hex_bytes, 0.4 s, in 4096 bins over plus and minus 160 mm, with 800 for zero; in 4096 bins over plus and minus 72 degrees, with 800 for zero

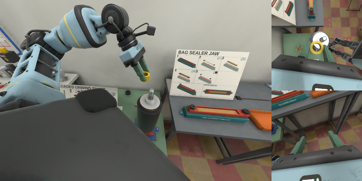R 556 423 -166, 19 57 80, 98 -2 -22, 78. L 38 223 318, 48 86 -18, -36 0 -93, 41. Base. Head 46 45. Camera 663, 0 71 71, 100 0 0

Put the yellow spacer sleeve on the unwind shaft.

8008008008008008004AC97193D932800800800BD9800800800800800
